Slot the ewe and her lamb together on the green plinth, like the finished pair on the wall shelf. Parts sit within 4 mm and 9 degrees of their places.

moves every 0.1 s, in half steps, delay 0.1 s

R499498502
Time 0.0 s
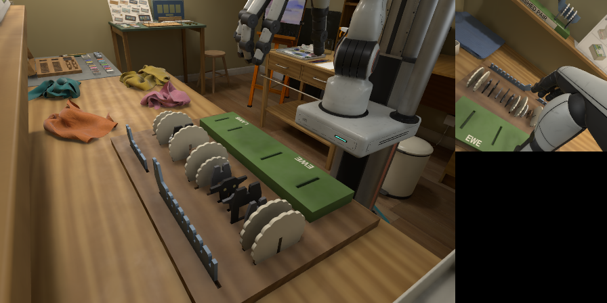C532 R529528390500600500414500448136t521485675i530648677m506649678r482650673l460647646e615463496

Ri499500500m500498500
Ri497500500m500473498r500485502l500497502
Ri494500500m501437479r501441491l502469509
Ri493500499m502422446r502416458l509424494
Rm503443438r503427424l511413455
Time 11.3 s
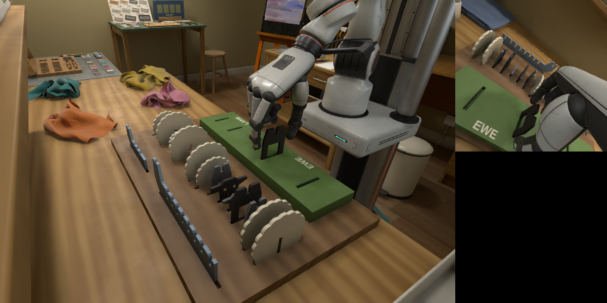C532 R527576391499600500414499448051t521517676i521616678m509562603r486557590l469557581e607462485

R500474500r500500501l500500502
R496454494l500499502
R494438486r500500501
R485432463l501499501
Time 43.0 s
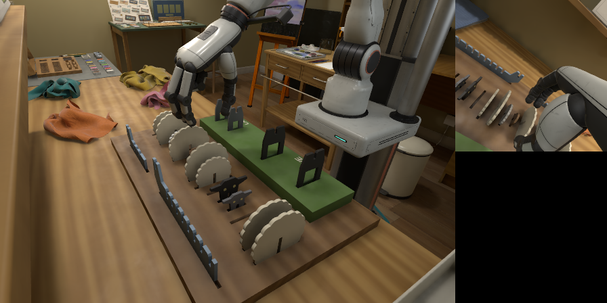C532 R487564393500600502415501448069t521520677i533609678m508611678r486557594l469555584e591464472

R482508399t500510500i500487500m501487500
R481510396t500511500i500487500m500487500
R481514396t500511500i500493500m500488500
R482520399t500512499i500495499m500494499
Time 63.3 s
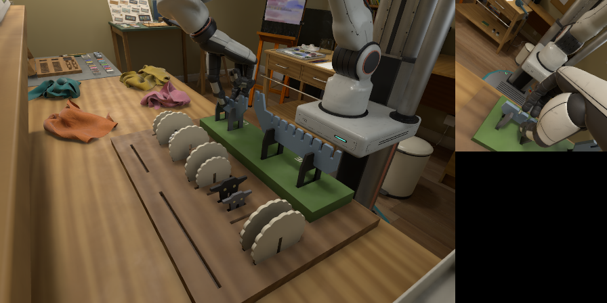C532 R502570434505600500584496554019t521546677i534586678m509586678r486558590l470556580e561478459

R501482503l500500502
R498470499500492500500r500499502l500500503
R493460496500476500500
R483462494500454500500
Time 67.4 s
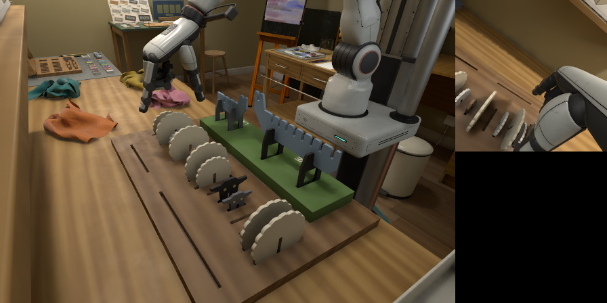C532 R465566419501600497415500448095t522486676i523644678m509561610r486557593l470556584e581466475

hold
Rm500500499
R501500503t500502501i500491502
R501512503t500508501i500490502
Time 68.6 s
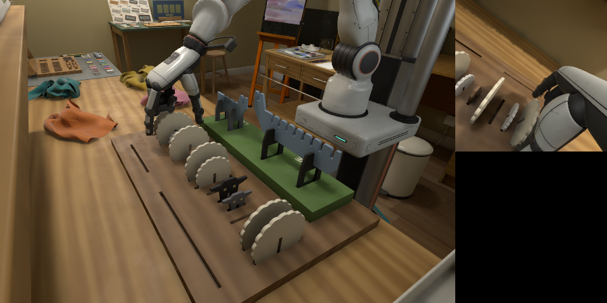C532 R465583419501600497415500447085t521493677i521637678m509562606r486557594l470556585e575468473

Rt500502500i500498500r500500499
Rt500497499i500506499m500500502r500500501l500500501
Rm500500501
hold
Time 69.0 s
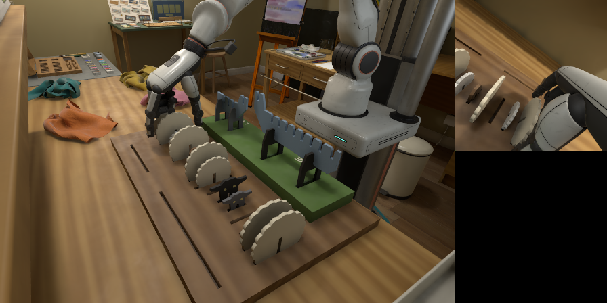C532 R465584420501600497415499448082t521495677i521636678m509562605r486557593l470556584e574468472

Ri500501500
R503498499
R501496498
hold
R502498501
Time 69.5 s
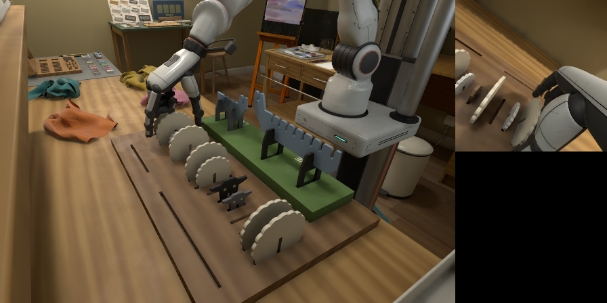C532 R465584419501600497415499448084t521495677i521638678m509562605r486557593l469556584e574468472

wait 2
Rt500504500i500495500
Rt500510500i500489500
Rt500510500i500489500
Rt500510500i500489500
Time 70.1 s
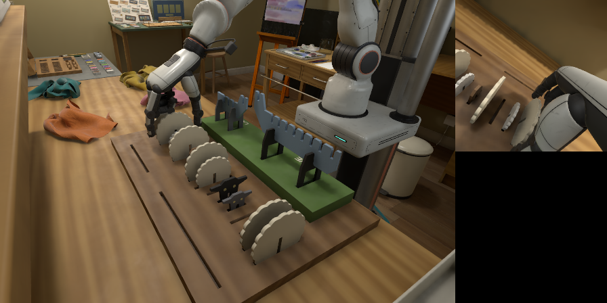C532 R465584419501600497415499448074t521501677i521630678m509562605r486557593l469556584e574468472

Rt500505500i500497500
Ri500494500m500500499r500500499l501500499
Rt500511501i500487501m500499495r500500496l501501496
Rt500517500i501480500
R502492501t500518500i501482500m500500495r500500496l501501496
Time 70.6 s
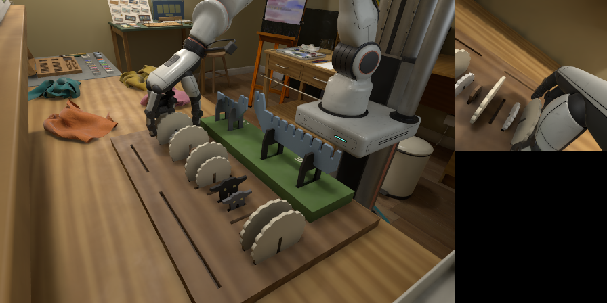C532 R465584419501600497415499448068t521504677i521626678m509561603r486557591l470556582e574468472

R502484501t501520500i502481500m500500495r500500496l501501497
R502466501r500501496l501501497
R502444501i501481500m500500496r500501496l500501497
R510424494m500500496r500501496l500501497
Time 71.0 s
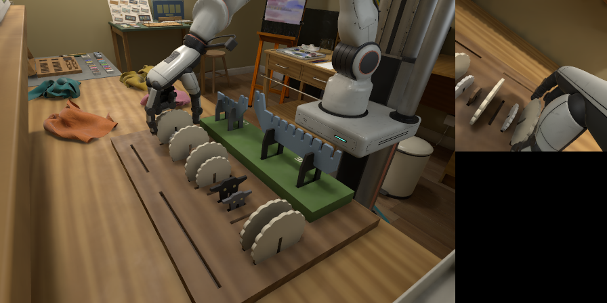C532 R465581419501600497415499448067t521505677i522625678m509561597r486557587l470557578e576468473

R525414486
R543420473m500500496r500501496l500501497
R557428462
R567440456m500501497r499501497l500501497
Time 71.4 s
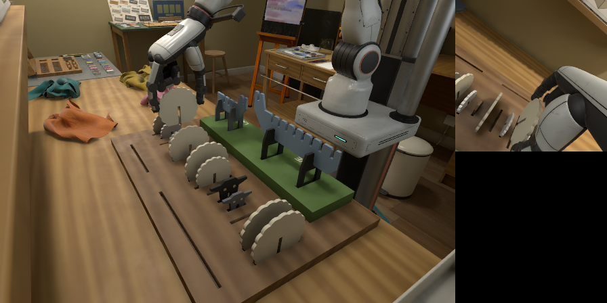C532 R470564416501600497415499448068t521504677i521625678m509561593r486558583l469558575e585464475

R574448452
R576454451m500502498r499502499
R577458449
R578460448
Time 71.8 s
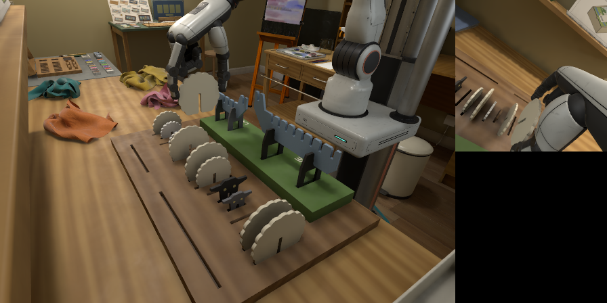C532 R485552406500600497415499448068t521504677i521625678m509563590r486559580l469560572e597462479

R578462448
R580466449
R583470448
R583472448
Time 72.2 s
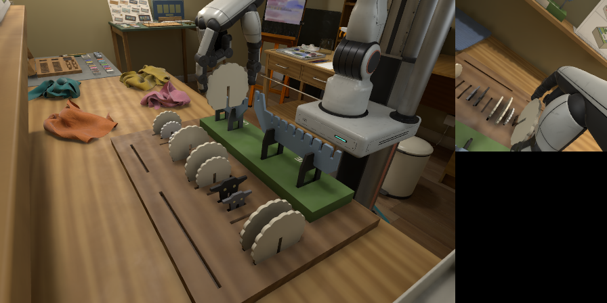C532 R501544394500600497415499448069t521504677i521625678m509564589r485560580l469560572e605462483

R582476445
R581480447
R584486446
R584492446
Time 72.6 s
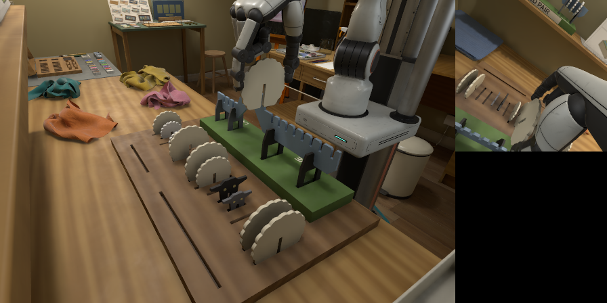C532 R519539382500600497415498448069t521505677i521625678m509564589r485560580l469560572e608462487

R584502446
R574514452
R557528464
R534532477
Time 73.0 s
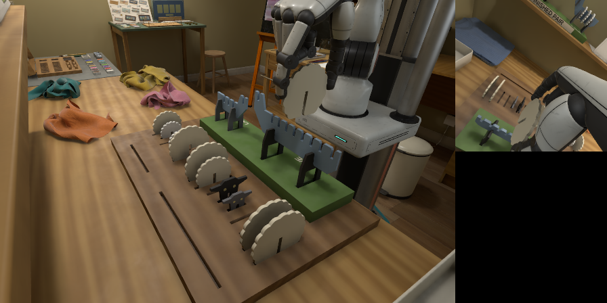C532 R536539371500600497415498448069t521504677i521625678m509564589r485560580l469560572e607462487

R515530492
R504518500
hold
R499500502
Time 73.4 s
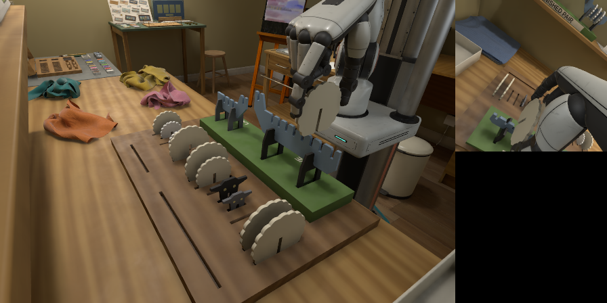C532 R541545367501600497415499448069t521504677i521625678m509564589r485560580l469560572e606462485

hold
hold
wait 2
R498498504
hold
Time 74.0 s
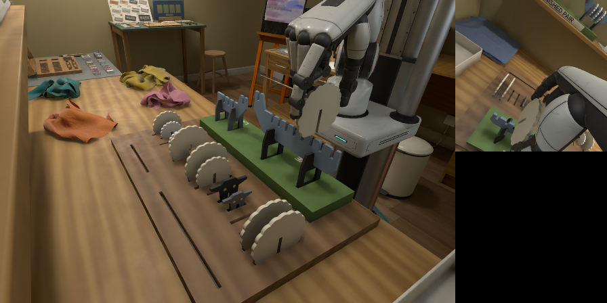C532 R541545367501600497415499448069t521504677i521625678m509564589r485560580l469560572e606462485

hold
hold
R499504502
R501512503502500501500
R501524503
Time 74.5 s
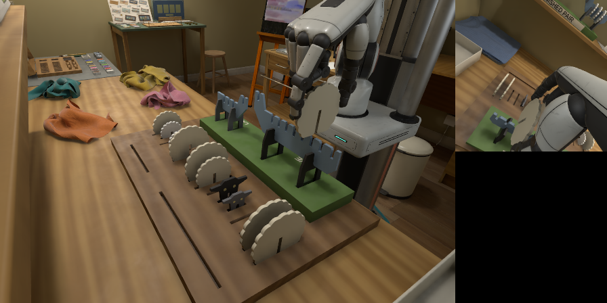C532 R541546368501600497415499448069t521504677i521625678m509564589r485560580l469560572e606462485

R499534502
R499544502
R501550503
R501550503
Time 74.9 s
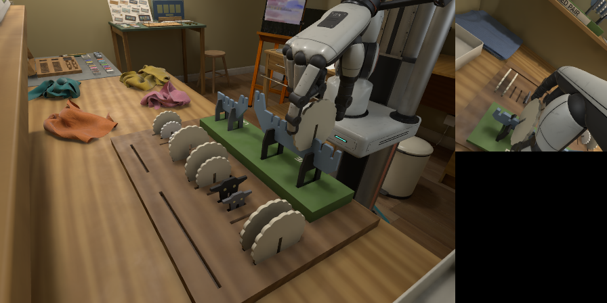C532 R541555368501600498415500448069t521504677i521625678m509564589r485560580l469560572e605462483

R499548502
R499538502
R501528503
R501512503
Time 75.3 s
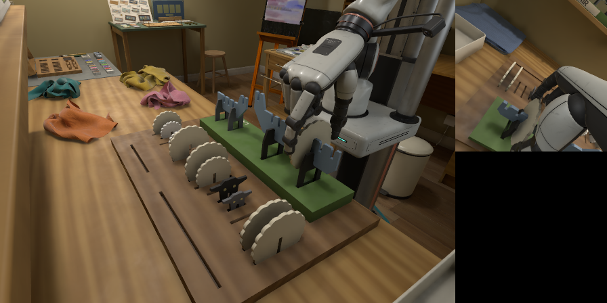C532 R541564367501600498415500448069t521505677i521625678m509564589r485560580l469560572e604462479

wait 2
Rt501515500i501486500r500501499
Rt500505500i500495500
Rt500499500i500501500r500499500
Rt500499500i500501500r500499500
Rt500498500i500502500
Rt500498500i500502500
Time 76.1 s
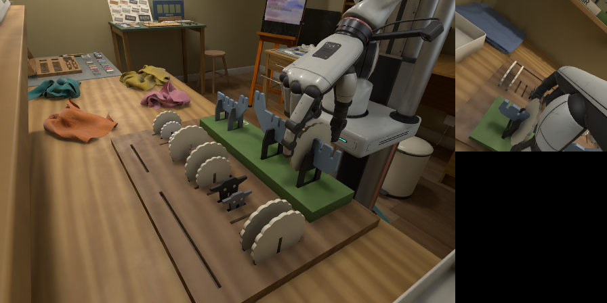C532 R541565368501600498415499448072t521502677i521628678m509564589r486560580l469560572e604462479

Rt500494500i500507500m500499503r500500502l500499502
Rt500492500i500510500m500499508r500499505
R499498502t500495500i500508500m500497510l501497507
Rm500499510r500498509l501498504
R499496502m500500508l501498508
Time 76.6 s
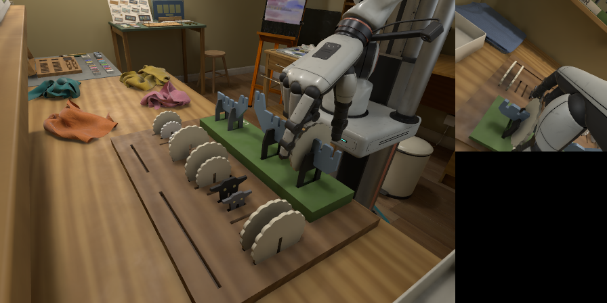C532 R541565368501600498415499448084t521495677i521638678m509561598r486559585l469557577e604462479

R499486502m500501506r500499506
R499474502r500500503l501499506
R498452499r500500503l501500502
R493436492l501500502
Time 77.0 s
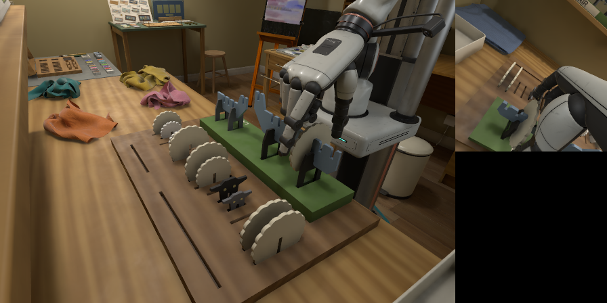C532 R541563368501600498415499448084t521495677i521638678m509562605r486557592l469556583e604462480

R479434471
R464448448
R451482433
R446514425
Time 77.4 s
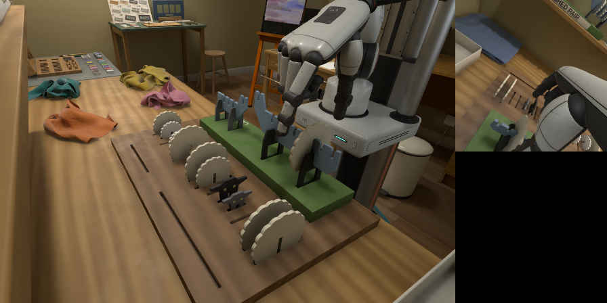C532 R537550361501600498415499448084t521495677i521638678m509562605r486557594l470556585e603462477

R445540427498500499500
R448550431496500500500
R454558436
R459566443
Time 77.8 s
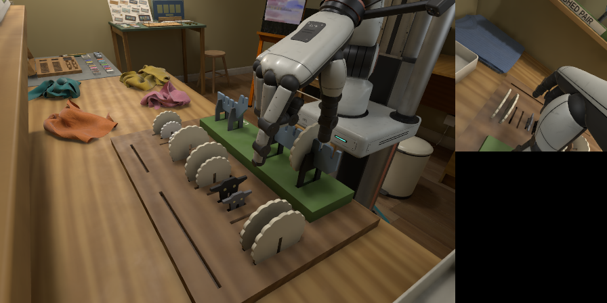C532 R525557345502600499415501447084t521495677i521638678m509562605r486557594l470556585e593466458

R465578453
R472584466
R487574482
R496562496
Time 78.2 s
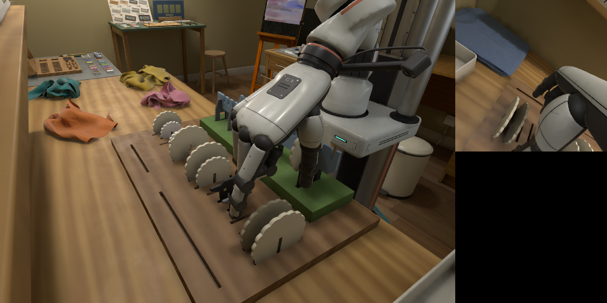C532 R517573334502600498415501447084t521495677i521638678m509562605r486557594l470556585e586473444

R501544503
R501526503
R501512503
hold
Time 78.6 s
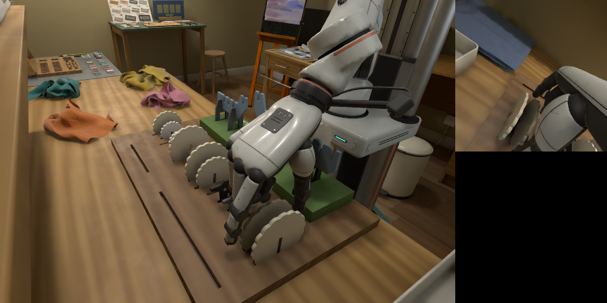C532 R517583333501600497415500447084t521495677i521638678m509562605r486557594l470556585e584476441

R501498503
hold
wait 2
Rt500506500i500494500
Rt500511500i500489500
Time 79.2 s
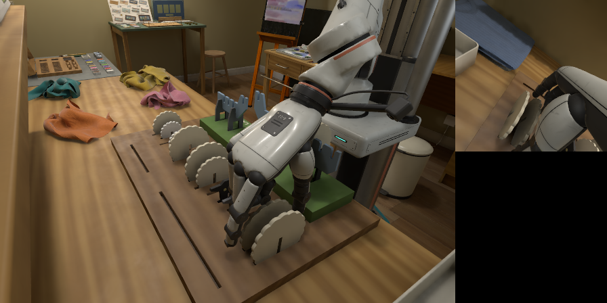C532 R517584333501600497415499447084t521495677i521638678m509562605r486557594l470556585e584476440

Rt500512500i500489500
Rt500511500i500489500
Rt500502500i500498500
Rt500509501i501491501m500500497r500500497l500500497
Rt500516501i501484501m500500495r500500496
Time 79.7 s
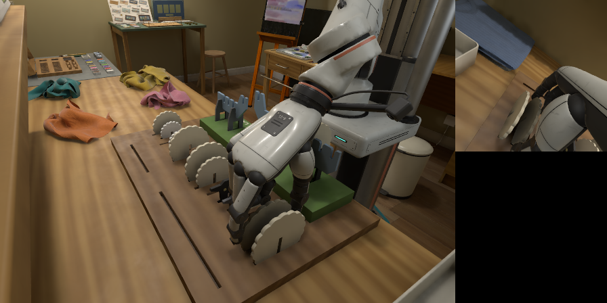C532 R517584333501600497415499448069t521504676i521628678m509562605r486557594l470556585e584476440

Rt501519500i502481500r500500496l501500496
R501492503t501520500i501480500m500500495r500500496l501501496
R501484503m500500496r500500496
R501464503m500500496r500501496l501501496
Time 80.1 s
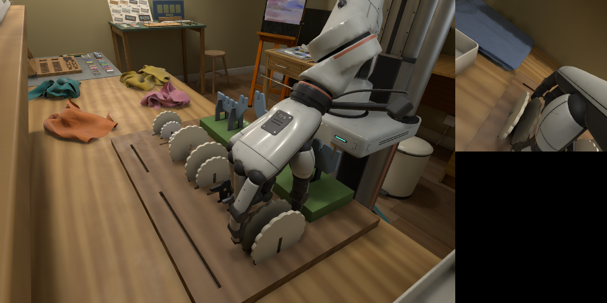C532 R517583333501600497415499448068t521506677i522627678m509562599r486557588l470556580e584476441

R501444503m500500496r500501496l500501497
R503424508m500500496r500501496l500501497
R508412515m500500496r499501496l500501497
R513408527m500500496r499501496l500501497
